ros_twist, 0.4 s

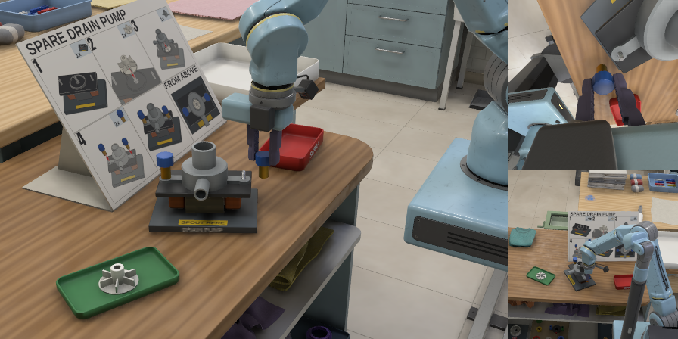R 368 354 109, 0 0 -100, 100 3 0, 25. Camera -48 1151 547, 43 -78 -46, -87 -49 1

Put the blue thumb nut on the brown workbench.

twist: {linear: {x: -0.048, y: -0.006, z: -0.087}, angular: {x: 0.01, y: 0.00, z: -1.83}}
gripper: {position: 0.000}
